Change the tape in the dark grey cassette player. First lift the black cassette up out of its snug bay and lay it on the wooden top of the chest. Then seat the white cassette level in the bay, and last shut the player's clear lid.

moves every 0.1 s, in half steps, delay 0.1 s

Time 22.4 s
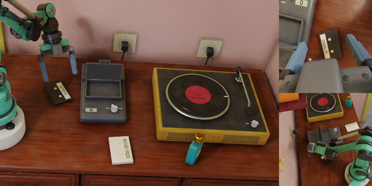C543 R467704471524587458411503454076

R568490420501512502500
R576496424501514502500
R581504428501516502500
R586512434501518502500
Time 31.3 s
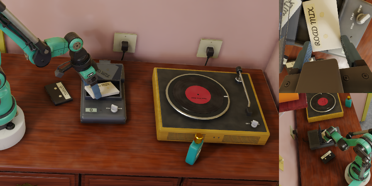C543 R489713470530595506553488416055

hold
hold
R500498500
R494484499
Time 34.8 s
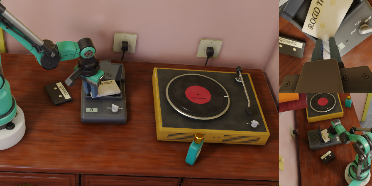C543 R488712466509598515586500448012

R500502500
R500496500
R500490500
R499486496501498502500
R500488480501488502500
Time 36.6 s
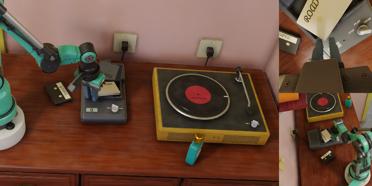C543 R488713464508598516591500459012

hold
R501498502
R502496503
R502494503501502502500
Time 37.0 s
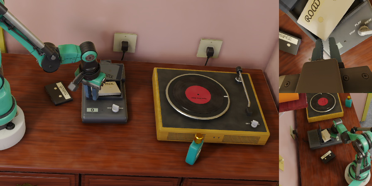C543 R488713464508598516591500459012

R504492505501504502500
R504492505500508500500
R502494506499510498500
R502496509500510500500
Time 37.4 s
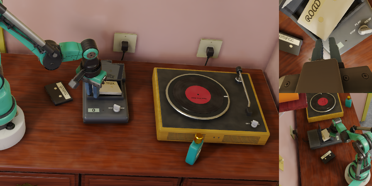C543 R489712465508598516589500455012

R502500509500510500500
R499508506500508500500
R498514504500506500500
R498512501
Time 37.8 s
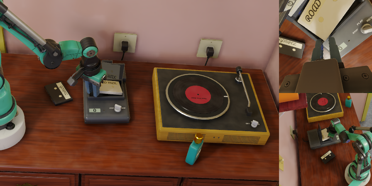C543 R489713467509598515586500449012

R500508500
hold
R500502500
hold
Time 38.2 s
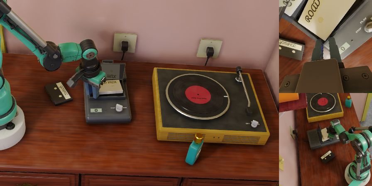C543 R489714467509598515586500449012

hold
R498498494
R494494489500498500500
R502484499504484499500
R512476513509470498500
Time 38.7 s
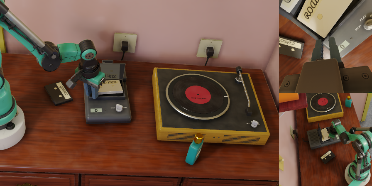C543 R488713466508598515587500450012

R523482528515456496500
R528496534518446497500
R530504537519442496500
R529504536518444497500
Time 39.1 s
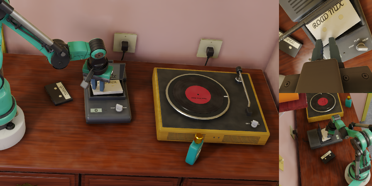C543 R494711473502595530599502487012

R523502531515452496500
R517502523510464497500
R510508513506482498500
R504514505
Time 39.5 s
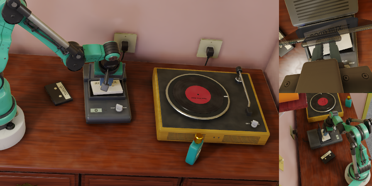C543 R497711477495593536599500513012

R500514500
R500512497500500500500
R499512496
R500514497
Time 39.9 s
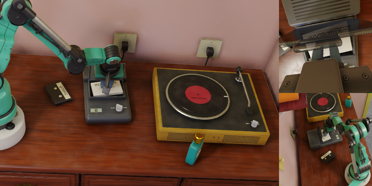C543 R498714477495593537599500514012

R500518500
R500522500
hold
R500516500
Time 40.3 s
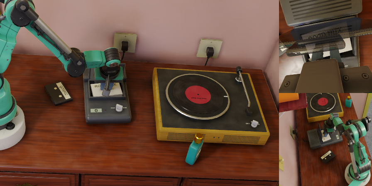C543 R498715477495592538599500514012

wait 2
R499508498
R499496496
R502474486
R503450478
R503430480
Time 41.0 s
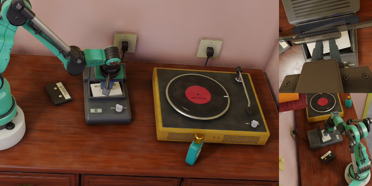C543 R498712475495593537599500514012

R503418490497500500500
R502412506494500499500
R498414524494500499500
R494438549
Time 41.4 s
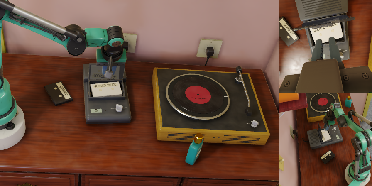C543 R498693475495594534599500514012

R492468566
R492500560
R495526536
R498536514
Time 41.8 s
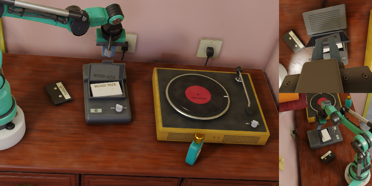C543 R497690486495594534599500514012

R500532500
R502520486
R504510472
R506510461
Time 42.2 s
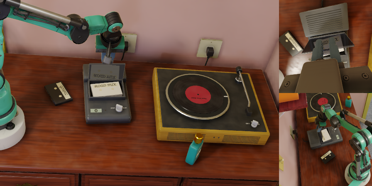C543 R497696485495594534599500514012

R505514456
R505522456
R505530456
R505536464
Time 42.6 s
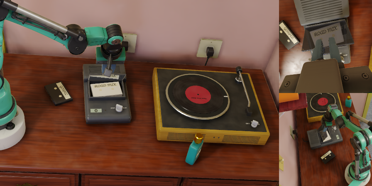C543 R498700476495594534599500514012

R505542469
R503546478
R501546482
R502536489
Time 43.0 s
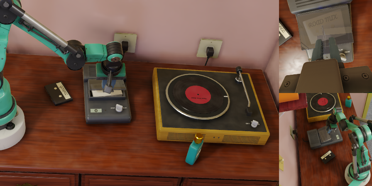C543 R499709470495594534599500514012

R502524496
R502520499
R500518500
R500518500
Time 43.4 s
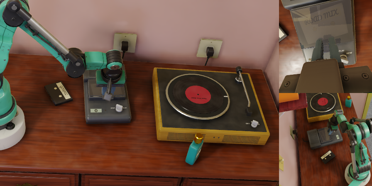C543 R499713469495594535599500514011

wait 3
R500524500
R500530500
hold
hold
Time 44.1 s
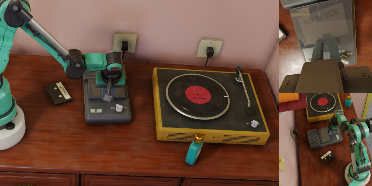C543 R499713469495594535599500514011

R499488496
R499450488497500500540
R497418482498500501540
R495408474500500500540
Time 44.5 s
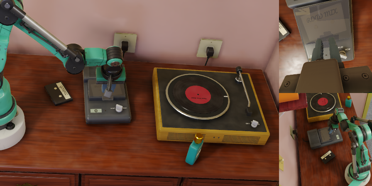C543 R499704467495594534599500514012

R492408469500500500540
R493414470500500500540
R496444481500500500539
hold
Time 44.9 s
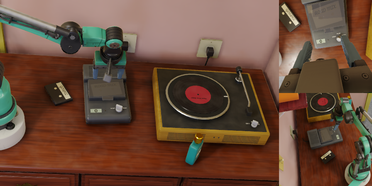C543 R498689462495594534599500514066

hold
hold
hold
hold
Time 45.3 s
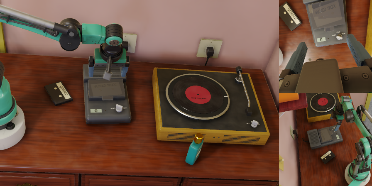C543 R498688461495594534599500514076

hold
hold
hold
hold
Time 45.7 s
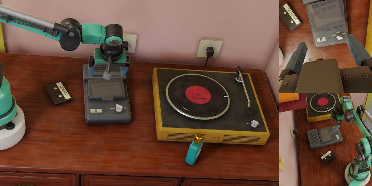C543 R498688461495594534599500514076

done
